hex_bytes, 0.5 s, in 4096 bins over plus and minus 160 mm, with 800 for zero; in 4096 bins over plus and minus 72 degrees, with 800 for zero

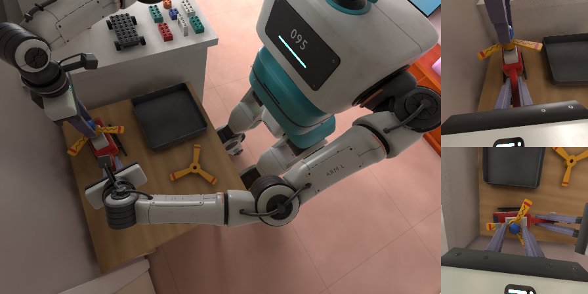R -288 566 290, 0 100 0, 40 0 -91, 43. L -235 653 212, -39 71 59, 83 0 56, 18. Base. Camera 721, 12 91 40, 99 -13 0

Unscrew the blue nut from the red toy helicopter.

8008008008027FCE7FAA5800800800800800800FFF800800800
